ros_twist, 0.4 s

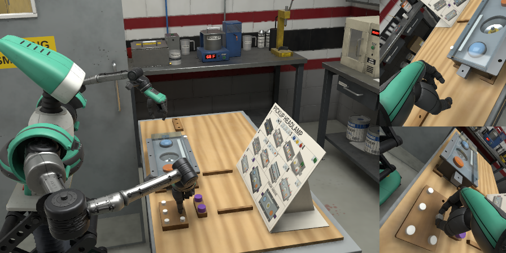R 461 -264 46, 1 1 -100, 4 100 1, 3, tips 15 34 124, 16 59 125, 6 44 68, -10 40 60, -21 40 54. L 449 318 136, 1 0 -100, -87 49 -1, 22, tips 15 -21 124, 15 -73 125, 6 -43 74, -10 -40 66, -21 -39 59. Base. Camera 348 -1269 773, 14 91 -40, 99 -17 -3

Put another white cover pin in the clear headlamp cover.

right_twist: {linear: {x: -0.002, y: 0.000, z: 0.044}, angular: {x: 0.00, y: 0.00, z: 0.00}}
right_gripper: {position: 0.000}
right_thumb: {thumb_x: 0.000, thumb_y: 0.000, thumb_z: 0.000}
right_index: {index_x: 0.001, index_y: -0.003, index_z: 0.002}
right_middle: {middle_x: 0.000, middle_y: 0.000, middle_z: -0.007}
right_ring: {ring_x: 0.000, ring_y: 0.002, ring_z: -0.003}
right_little: {little_x: -0.001, little_y: 0.003, little_z: -0.005}
left_twist: {linear: {x: 0.000, y: 0.000, z: 0.000}, angular: {x: 0.00, y: 0.00, z: 0.00}}
left_gripper: {position: 0.022}
left_thumb: {thumb_x: 0.000, thumb_y: 0.000, thumb_z: 0.000}
left_index: {index_x: 0.000, index_y: 0.000, index_z: 0.000}
left_middle: {middle_x: 0.000, middle_y: 0.000, middle_z: 0.000}
left_ring: {ring_x: 0.000, ring_y: 0.000, ring_z: 0.000}
left_little: {little_x: 0.000, little_y: 0.000, little_z: 0.000}
cmd_vel: {linear: {x: 0.000, y: 0.000}, angular: {z: 0.000}}
